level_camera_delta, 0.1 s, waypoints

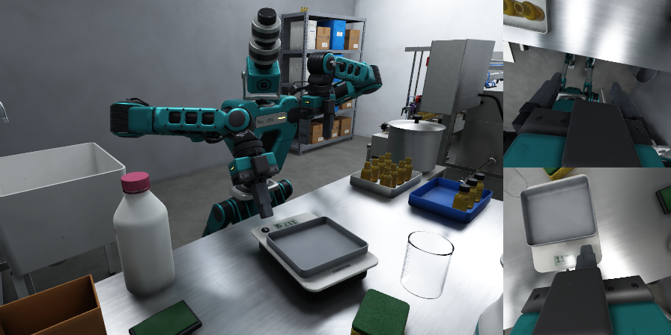R 28 313 569, 26 83 -50, -88 0 -47, 0. L 191 229 877, 0 100 0, -77 0 -64, 94. Camera 403, 0 35 94, 100 1 0

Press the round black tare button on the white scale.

R500501500501500500501 L500500500
